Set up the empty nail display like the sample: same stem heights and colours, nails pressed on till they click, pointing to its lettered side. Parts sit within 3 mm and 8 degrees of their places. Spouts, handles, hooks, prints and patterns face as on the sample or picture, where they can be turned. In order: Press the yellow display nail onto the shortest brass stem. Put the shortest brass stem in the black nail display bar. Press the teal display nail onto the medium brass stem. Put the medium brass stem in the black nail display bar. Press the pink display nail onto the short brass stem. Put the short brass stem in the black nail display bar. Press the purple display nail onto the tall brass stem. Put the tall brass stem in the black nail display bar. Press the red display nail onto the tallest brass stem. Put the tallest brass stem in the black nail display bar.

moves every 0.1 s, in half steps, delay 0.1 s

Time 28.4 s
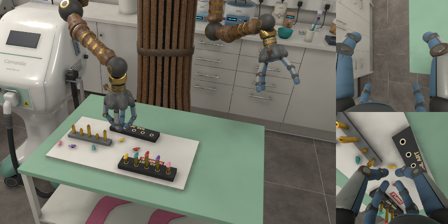C534 R457699533501600499600499490031t500474679i525500679m500525679r475500679e395598612 L634656557524582448408502460195t500610679i610500679m500390679r390500679e576639681

hold
hold
hold
hold
R502534502500506500500t500502499i498500499m500498499r502500499
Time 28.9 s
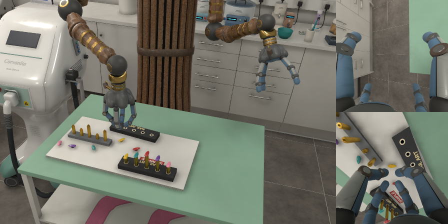C534 R457699533501600500600499490031t500474679i525500679m500525679r475500679e395598612 L634656557524582448408502460195t500610679i610500679m500390679r390500679e576639681

R502570500500510500500
R504584502500510502500
R504574502500508502500e542522492
R502544502e526510492
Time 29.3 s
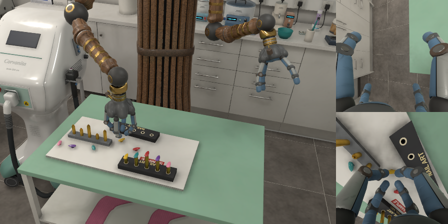C534 R458716533500600501599500483028t500476678i523500678m500523678r477500678e403604612 L635656557524582448408502460195t500610679i610500679m500390679r390500679e576639681

R498512502498502500500
hold
R500498504
hold
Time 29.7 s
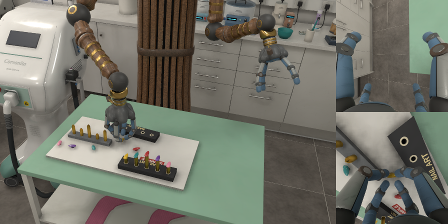C534 R458717533500600500598500482028t500476678i523500678m500523678r477500678e404604612 L634656557524582448408502460195t500610679i610500679m500390679r390500679e576639681

R502504502
R502508500
R500510502
R500508502
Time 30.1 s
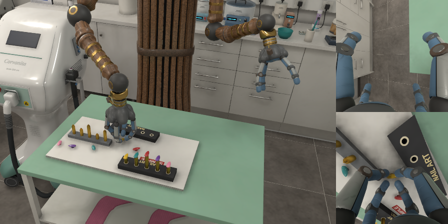C534 R458719533500600500598500482028t500476678i523500678m500523678r477500678e405605612 L635656557524582448408502460195t500610679i610500679m500390679r390500679e576639681

R502508502
R502510502
R500510502
R500510504
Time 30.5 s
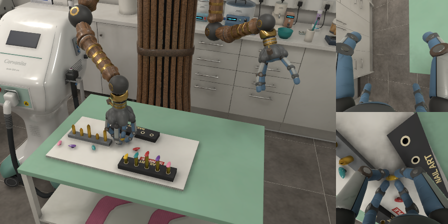C534 R458721533500600500598500482027t500476678i522500677m500523678r477500678e406605612 L635656557524582448408502460195t500610679i610500679m500390679r390500679e576639681

R500498502
R502498502
hold
hold
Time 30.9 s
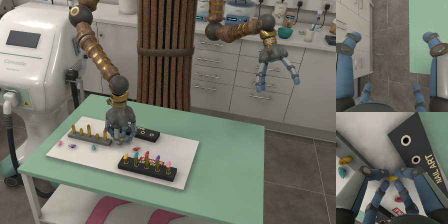C534 R458721533500600500598500482027t500476678i522500678m500523678r477500678e406606612 L635656557524582448408502460195t500610679i610500679m500390679r390500679e576639681

R500498502
hold
Rt500501500i499500500m500498499r502500499
Rt500502499i498500499m500497499r503500499
Rm500497499
hold
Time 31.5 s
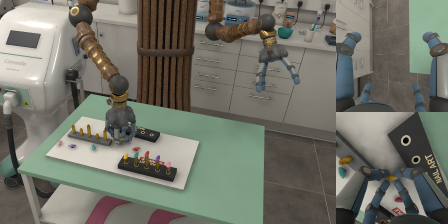C534 R458721533500600500598500482024t500477678i521500677m500521677r479500677e406606612 L635656557524582448408502460195t500610679i610500679m500390679r390500679e576639681

hold
Rt500501502i500500502m500499502r501500502
Rt500502502i499500502
Rt500503501i498500501m500498501r502500501
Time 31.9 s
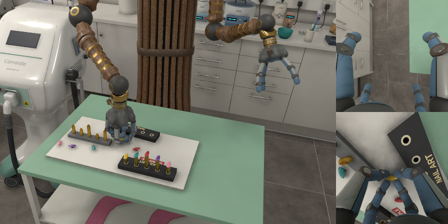C534 R458721533500600500598500482022t500479678i521500678m500520678r479500678e406605612 L635656557524582448408502460195t500610679i610500679m500390679r390500679e576639681

Rt500499500i496500500m500495500r505500500
R502494502t500499500i495500500m500495500r500499500
R500486502t500502499i499500499m500498499r502500499
R498466502t500505498i496501497m500496497r505500497
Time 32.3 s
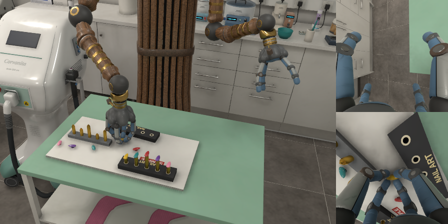C534 R458720533500600500598500482020t500478679i519499680m500518680r480500679e405605612 L635656557524582448408502460195t500610679i610500679m500390679r390500679e576639681

R496448502500498500500
R486434502500492500500
R472430500500488500500
R458434500500480500500m501496498e454464498
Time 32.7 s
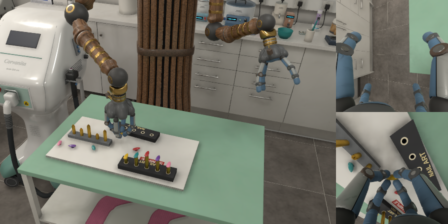C534 R456708533500600499599500486018t500480679i519500678m499518679r482500679e398601613 L635656557524582448408502460195t500610679i610500679m500390679r390500679e576639681

R446444499502474500500e452460497
R432460499502470500500e456462502
R426476499502466500500
R430500499500468500500
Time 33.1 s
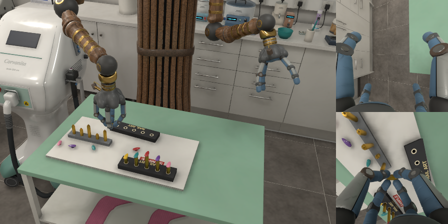C534 R443698532500600500600500507018t500480679i519500678m500518679r482500679e387593615 L634656557524582448408502460195t500610679i610500679m500390679r390500679e576639681

R438522497500472500500
R456540500500480500500
R478548502500488500500
R494534504
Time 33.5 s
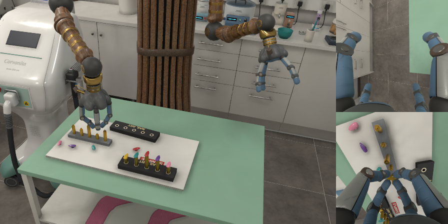C534 R431704532501600500597499525018t500480679i519500678m500518679r482500679e386594616 L634656557524582448408502460195t500610679i610500679m500390679r390500679e576639681

R500510502
hold
hold
R502502502
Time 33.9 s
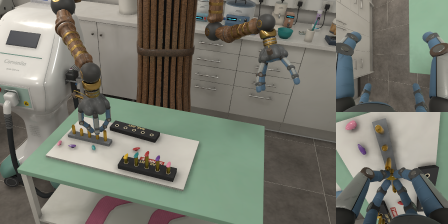C534 R431707532500600500596500526018t500480679i519500678m500518679r482500679e386594616 L634656557524582448408502460195t500610679i610500679m500390679r390500679e576639681

R502506500
R502508500
R502508502
R502508502
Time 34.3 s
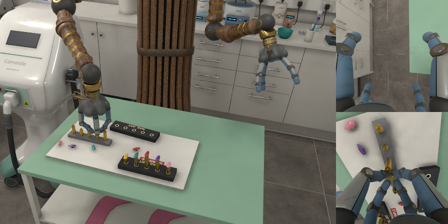C534 R431709531500600500597500526018t500480679i519500678m500518679r482500679e388595616 L634656557524582448408502460195t500610679i610500679m500390679r390500679e576639681

R502506502
R500502502
hold
hold
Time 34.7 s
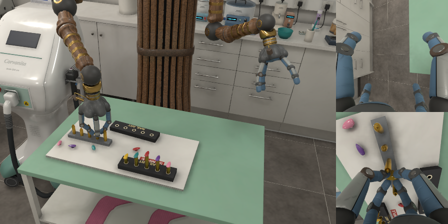C534 R431710531500600500597500526018t500480678i519500678m500518679r482501678e388595616 L634656557524582448408502460195t500610679i610500679m500390679r390500679e576639681

hold
R502508504t500509496i490502495m502489494r511499494
R502518504t500517491i479502488m502478486r522499487
R500522504t500523485i469502479m501468477r531499478
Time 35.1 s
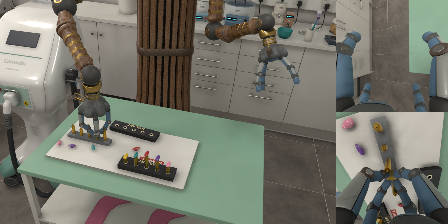C534 R431711531500600500597500526015t500482678i518500678m499517678r484502677e389596616 L634656557524582448408502460195t500610679i610500679m500390679r390500679e576639681

R502526504t500522486i469500479
R502526502
R502524502r528495481
R502516502m502470479e504500492
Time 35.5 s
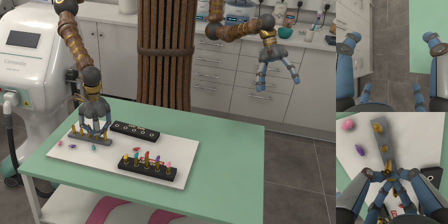C534 R431711531500600500597500526013t500483677i514496675m498516677r486505675e389596616 L635656558524582448408502460195t500610679i610500679m500390679r390500679e576639681

R502506504500498500500
hold
R502506504
hold
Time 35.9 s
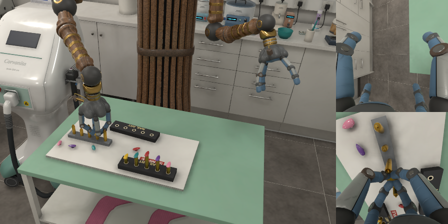C534 R431711531500600500596500526012t500484677i513494675m500515676r488506675e388595615 L634656557524582448408502460195t500610679i610500679m500390679r390500679e576639681

hold
Ri474506482r525494483
R500498502500500500500t500516490i479507486m499475484r520494487
Rt500512493i484507490m499480488r514494491
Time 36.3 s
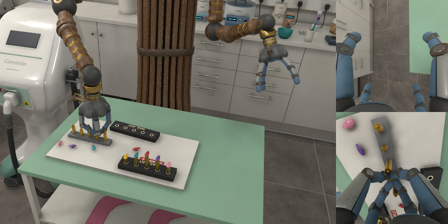C534 R431710531500600499597500526008t500486676i511495674m501514676r490505674e388595616 L635656557524582448408502460195t500610679i610500679m500390679r390500679e576639681

Rt500507497i492505496m498487493r509495495
Rt500503499i495504498m499494497r506496497
Rt500504498i494504497m500493496r508497496
Rm500492496
Rt500501499i498504499m500497498r503497498
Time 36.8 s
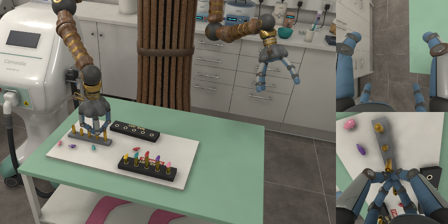C534 R431710531500600500596500526006t500486676i512496674m500512675r488503675e388595616 L635656557524582448408502460195t500610679i610500679m500390679r390500679e576639681

Rt500495502i506504503m500506502r495496502
Rt500491503i511504504m501511504r490496503
Rt500491504i512505505m501512505r489496504
Rt500492503i511504505m500510504r490497503
R502502502t500498501r494499502
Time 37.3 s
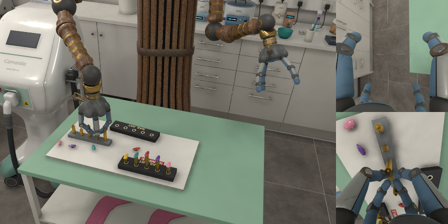C534 R430711531500600500596500526024t500478679i522500678m501522679r478500678e388595616 L634656557524582448408502460195t500610679i610500679m500390679r390500679e576639681

R502500504t500501500i500499500m499500500r500501500
R502502506i498499499
R502508506m500498499
R502512504
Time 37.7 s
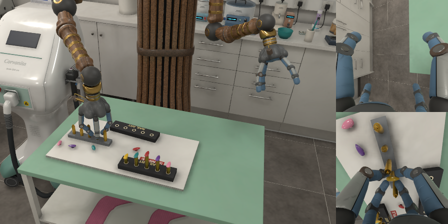C534 R430712531500600500596500526026t500478679i523500679m500524679r477500679e388596616 L634656557524582448408502460195t500610679i610500679m500390679r390500679e576639681

R502516502r501500500
R502514502
R500510502
R500504502
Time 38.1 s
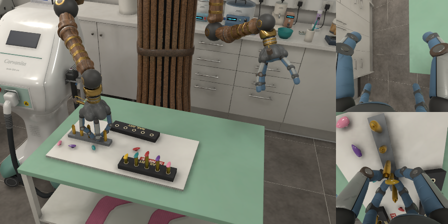C534 R431716532500600500596500526025t500478679i523500679m500523679r477500679e390597616 L634656557524582448408502460195t500610679i610500679m500390679r390500679e576639681

hold
hold
Rt500501500
R500500502t500506500i495500500m500495500r505500500
hold
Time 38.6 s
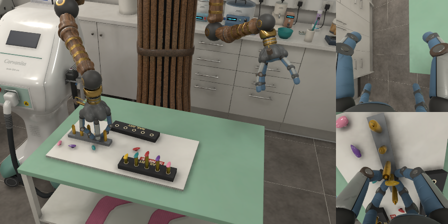C534 R431716532500600500596500526023t500480679i522500679m500522679r478500679e390597616 L634656557524582448408502460195t500610679i610500679m500390679r390500679e576639681

R502498502t500506500i495500500m500495500r505500500
Rt500506500i494500500m500495500r506500500
Rt500506500i494500500m500495500r506500500
Rt500501499i494500499m500497500r501500499
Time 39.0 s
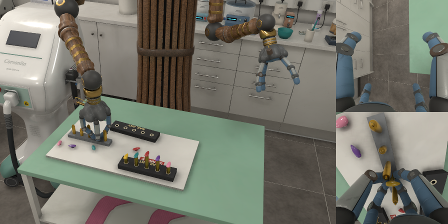C534 R431716532500600500596500526012t500486680i516500680m500517680r484500680e390597616 L634656557524582448408502460195t500610679i610500679m500390679r390500679e576639681

Rt500504498i497500499m500497499r504500498
Rt500510494i489500493m500489493r512500493
Rt500515492i483500489m500481489r520500489
Rt500513493i484499490m500483490r518500490
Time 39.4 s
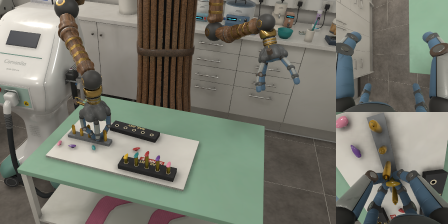C534 R431716532500600500596500526009t500487679i514500679m500516679r485500679e390597616 L634656557524582448408502460195t500610679i610500679m500390679r390500679e576639681

R502492502
R502484502m499483490
R502468502
R502450504
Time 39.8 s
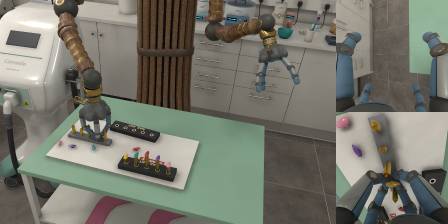C534 R431713532500600499596500526009t500487679i514500679m500516679r485501679e389596616 L634656557524582448408502460195t500610679i610500679m500390679r390500679e576639681

R508444510500498500500
R516448522502496500500t500513493m499482490r518499490
R534464542502492500500t500515492i482500489m499480488r520499488e480488510
R549482565500490500500t500516490i480500487m499478486r522499486e484498518
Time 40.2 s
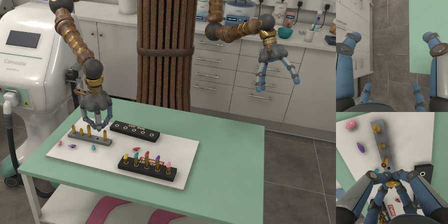C534 R434703536500600500596500529009t500487679i514500679m500516679r485500679e383593619 L634656557524582448408502460195t500610679i610500679m500390679r390500679e576639681

R561500579500486500500t500517490i479500487m499477486r523499486
R563512581502486500500
R555516569502488500500
R539514550500490500500
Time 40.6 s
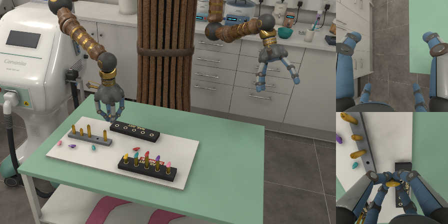C534 R447704552499600499592501539009t500488679i514501679m500516679r485501679e382596624 L634656557524582448408502460195t500610679i610500679m500390679r390500679e576639681

R526510532
hold
hold
R500498502502500500500
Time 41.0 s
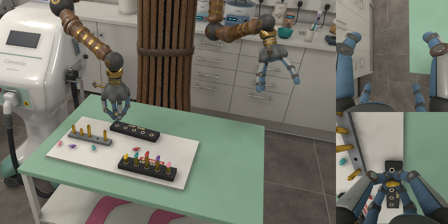C534 R450706556500600499591501541009t500488679i514501679m500516679r485501679e382597626 L634656557524582448408502460195t500610679i610500679m500390679r390500679e576639681

R500498502
hold
R500502502500502500500
R500508502
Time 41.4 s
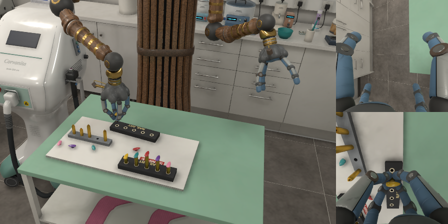C534 R450706556500600500592500540009t500488679i514501679m500516679r485501679e382597625 L634656557524582448408502460195t500610679i610500679m500390679r390500679e576639681

R500510502500504500500
R500510502500504500500
R498508502500504500500
R498508502500504500500
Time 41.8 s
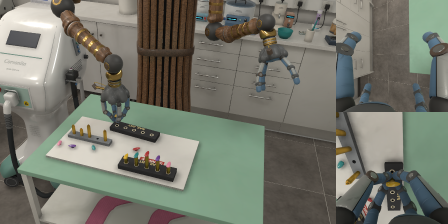C534 R449709556500600500593500538009t500488679i514501679m500516679r485501679e383599626 L634656557524582448408502460195t500610679i610500679m500390679r390500679e576639681

R500510502500504500500
R502510502
R502508502498502500500
R500508502
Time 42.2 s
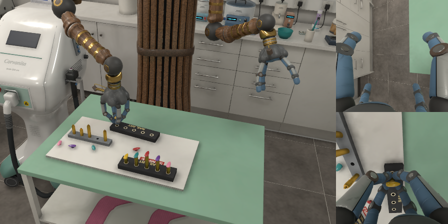C534 R449711556500600500593500536009t500488679i514501679m500516679r485501679e384600626 L634656557524582448408502460195t500610679i610500679m500390679r390500679e576639681

R500510502500500500500
R500510502
R500510502t500516491i479499487m498476485
R500508502
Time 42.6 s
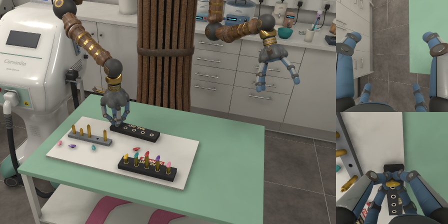C534 R449714556500600500593500536009t500487679i514501679m500516679r485500679e385601627 L634656557524582448408502460195t500610679i610500679m500390679r390500679e576639681

R500508502
hold
hold
Rt500512493i484500491m499482489r518499490
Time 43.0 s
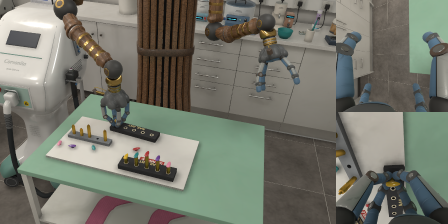C534 R449715556500600500593500536009t500487679i514501679m500516679r485500679e386601627 L634656557524582448408502460195t500610679i610500679m500390679r390500679e576639681

Rt500504498i495500497m500494497r506500497
Rt500499500i501500500m500501500r499500500
Rt500499500i501500500m500501500r499500500
Rt500498500i501500500m500501500r498500500
R502502502t500498499i502500499m500502499r498500499
